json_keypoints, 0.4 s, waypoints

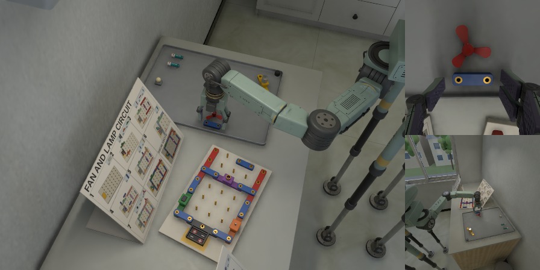R 739 206 40, 0 0 -100, -100 3 0, 79. Base. Camera 555 1098 1227, 14 -56 -82, -96 -28 3
{"arm": {"points": [738.5, 206.5, 159.8, 788.1, 205.0, 39.9, 689.4, 207.5, 39.8]}, "base": [0.0, 0.0, 0.000]}

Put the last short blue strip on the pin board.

{"arm": {"points": [738.1, 206.8, 142.7, 787.8, 205.3, 22.9, 689.1, 207.8, 22.6]}, "base": [0.2, 0.0, 0.000]}
